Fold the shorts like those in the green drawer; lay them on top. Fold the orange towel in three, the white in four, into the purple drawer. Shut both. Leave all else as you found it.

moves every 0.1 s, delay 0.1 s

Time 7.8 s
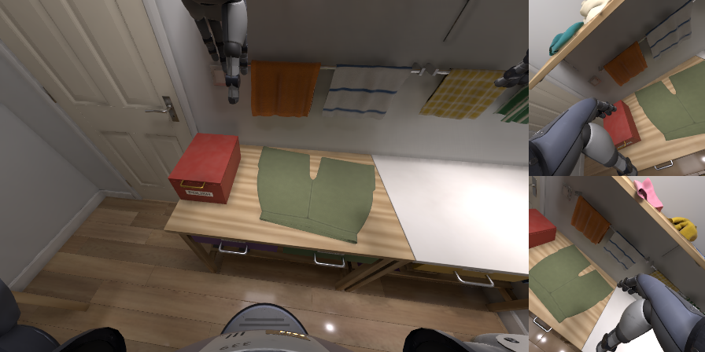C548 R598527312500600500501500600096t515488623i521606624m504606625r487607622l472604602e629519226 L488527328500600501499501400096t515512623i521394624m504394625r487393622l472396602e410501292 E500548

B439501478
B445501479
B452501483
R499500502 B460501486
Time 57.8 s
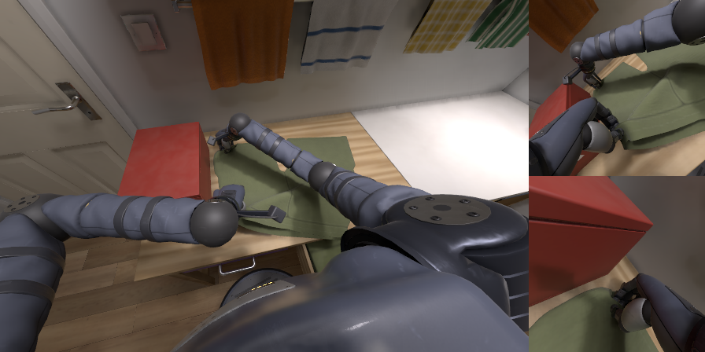C555 R458641381496600497434500575000t517547620i521562625m504560624r487558622l473559610e543606321 L482616301500600500505500400000t518452621i516439626m504443625r488449622l473447609e402575279 E475555

Rm501492497r500499500l500499500
hold
Rt502522488i498480492m501491497r500498500l500499500
Rl500499500
Rt502523488i498479492
hold
Rm500491496r500499500l500499500
Rt503523487i501478491r500498500
R501500499500500500500l500499500
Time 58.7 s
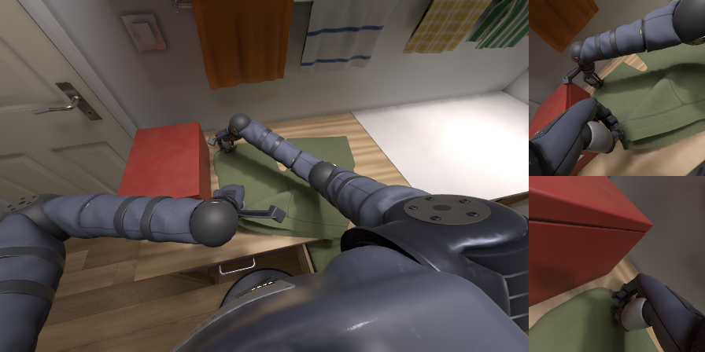C555 R459641381496600497434500575000t517547620i519562626m505559625r487556622l473557609e543606321 L482616301500600500505500400000t518452621i516439626m504443625r488449622l473447609e402575279 E475555

R503493499501501501500t503524487 L500499500
R504487499502501501500i497478491m500490496 L501499500
R504484499503501501500 L502499500
R504483499503502502500l500499500 L502499499
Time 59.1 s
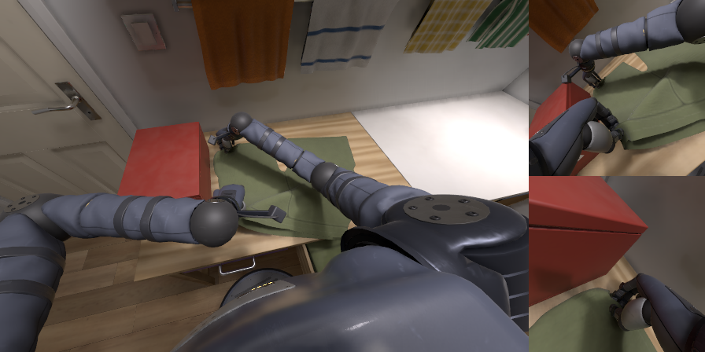C555 R460639380495600498434498575000t519547621i523562626m504559625r487554622l473556609e545606321 L482616301500600500505500400000t518452621i516439626m504443625r488449622l473447609e402575279 E475555

R505483499503503502500i499477491 L502498499
R506483499504502502500r500499500 L503498499500501500500
R507482499505502502500 L504498500500502500500
R509482499505503502500 L505498499
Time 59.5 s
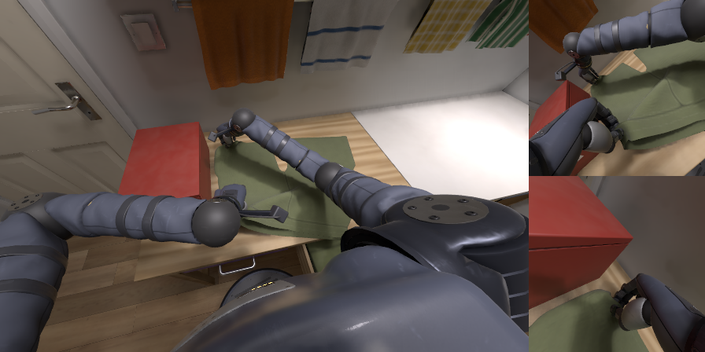C555 R462632380492600504437492577000t517547621i519562626m503558625r487554622l473555609e548606321 L483616301500600500504500400000t518452621i516439626m504443625r488449622l473447609e403575280 E475555

R510481499504503503500 L505497499500502500500
R511481499505503503500 L506497499500502500500
R511481499505504503500 L506497499500502500500
R511481499505504503500 L506497499500502500500
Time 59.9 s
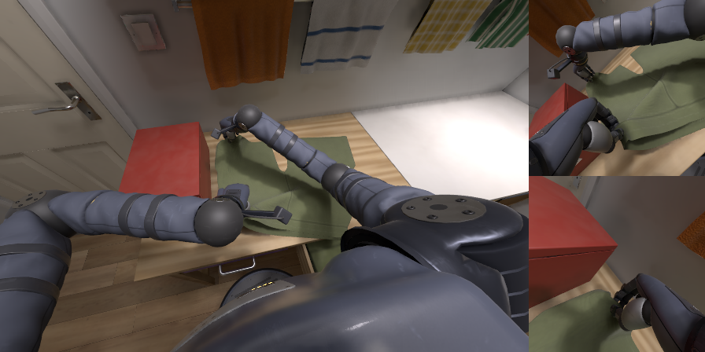C555 R466623380489599512441484579000t516547621i519562626m503558625r487553622l473555609e553606320 L485615301500600500501500400000t518452621i516439626m504443625r488449622l473447609e405575281 E475555

R511481499505503503500 L506497499500502500500
R511481499505503503500 L506497499500503500500
R511481499505504503500 L506497498
R511481499506504502500 L506497498500502500500
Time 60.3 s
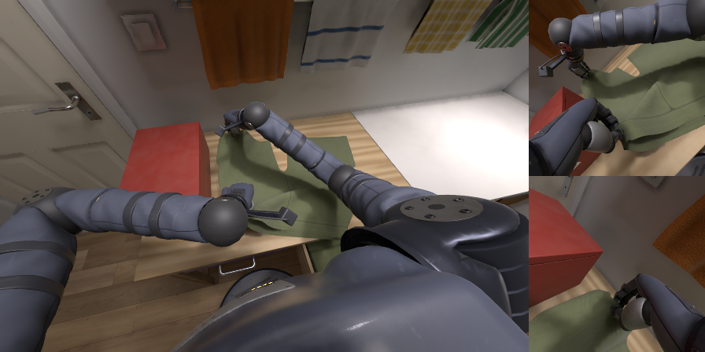C555 R470615380485597520446476580000t516547621i519562626m503558625r487553622l473555609e557607319 L488614300500600500498500400000t518452621i516439626m504443625r488449622l473447609e407574282 E475555

R511481499506503502500 L506497498500502500500
R511481499505503503500 L506497499500503500500
R511481499505504503500 L506497499
R509485499504503502500 L505498499500502500500
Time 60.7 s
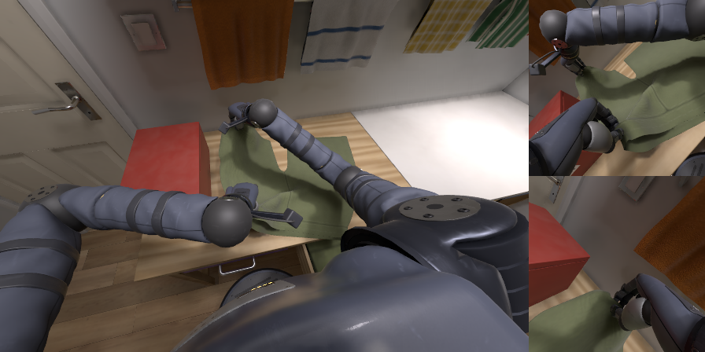C555 R475607380483594528451467581000t516547621i519562626m503558625r487553622l473555609e561607318 L490613300500600500494500400000t518452621i516439626m504444625r488449622l473447609e409574284 E475555

R504492499
R501498500
R499500500501500500500
hold
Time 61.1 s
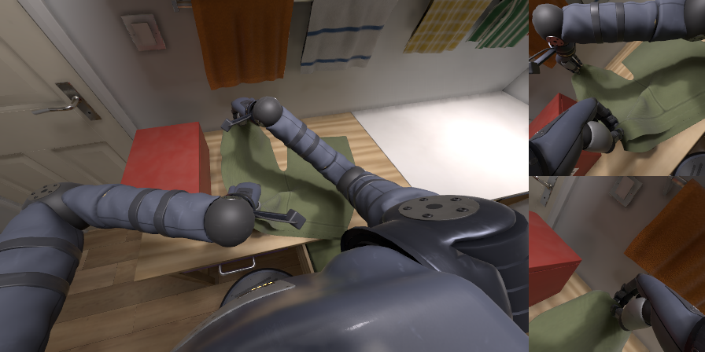C555 R477603380482593532454463581000t516547621i519562626m503558625r487553622l473555609e563607318 L492612300500600500492500400000t518452621i516439626m504444625r488449622l473447609e410574284 E475555

hold
hold
R499500500 L499499500 B500500499
R497500500 B499500497
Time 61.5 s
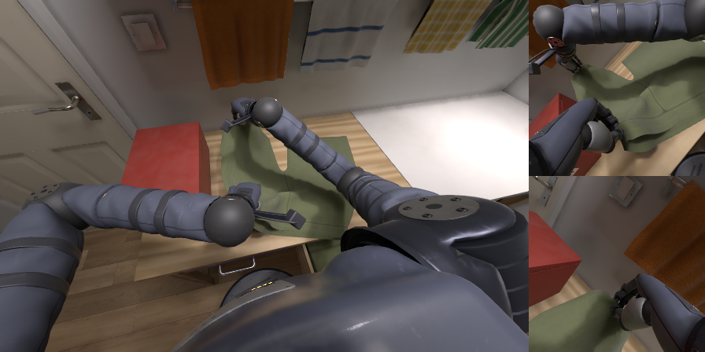C555 R477603380482593533454462580000t516547621i519562626m503558625r487553622l473555609e563607318 L492612300500600500492500400000t518452621i516439626m504444625r488449622l473447609e410574284 E475555

R496499501 L498500501 B498500495
R496499501500499500500 L498500501500499500500 B498500492
R495499501 L497500501 B498500489
R492500502500499501500 L496500502500498500500 B497500488
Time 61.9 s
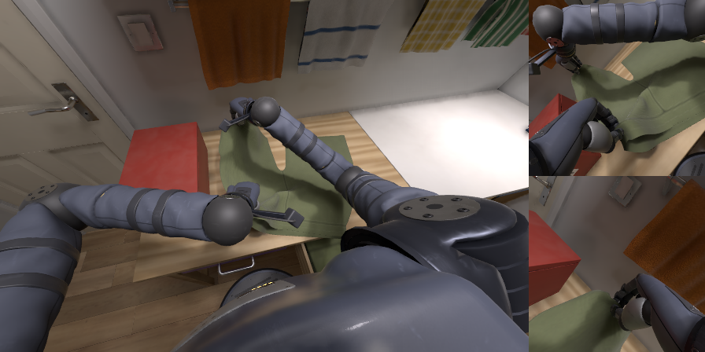C555 R476603380482593533453463580000t516547621i519562626m503558625r487553622l473555609e562607319 L491612300500600500493500400000t518452621i516439626m504444625r488449622l473447609e409574284 E475555

R489500502500498501500 L493500503 B496500487
R486499501500498500500 L491499503501498500500 B495500484
R484499501500498500500 L491499502501497500500 B495500482
R483499501500497500500 L491499503500497500500 B495500480
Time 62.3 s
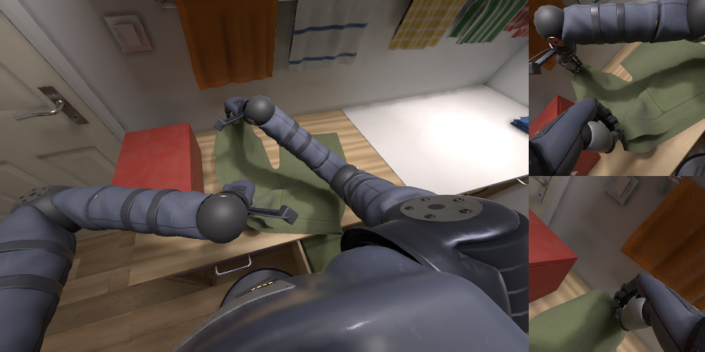C555 R470603381480593532452463579000t516547621i519562626m503558625r487553622l473555609e557606320 L488612301500600500496500400000t518452621i516439626m504444625r488449622l473447609e406573282 E475555

R481500501500497500500 L489500503500497500500 B494500479
R478500500500496500500 L487500503500496500500e489496495 B494500478
R475499499500496500500 L486500502500496500500 B494500477
R474499499500496500500 L486500503500496500500 B493500477
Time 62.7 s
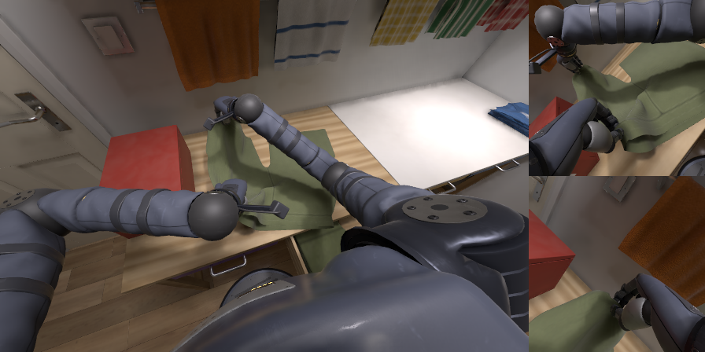C555 R461603381479593531447463576000t516547621i519562626m503558625r487553622l473555609e551605322 L483612303500600500501500400000t518452621i516439626m504444625r488449622l473447609e402573280 E475555

R473500499501496500500e482494505 L485500503500496500500 B493500477
R472500498501495500500 L484500502500495500500 B493500475
R473499498500495501500 L484499501500495500500 B493500474
R472500497500496501500 L484500501500495500500 B492500475
